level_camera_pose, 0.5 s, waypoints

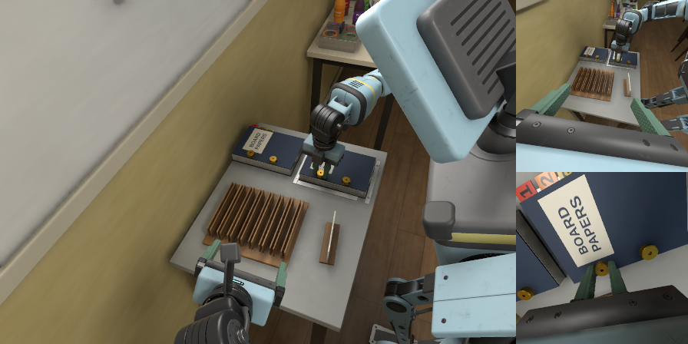R 143 850 736, -1 100 -1, 84 0 -54, 23. L -52 567 299, 14 54 83, 94 20 -29, 110. Base. Camera 900, -5 75 66, 100 6 0
R536712434499600499584500446023 L487642325514554583594520471110 B500500500

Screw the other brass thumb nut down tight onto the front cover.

R535712434499600499586500449033 L487642325515554583594519471110
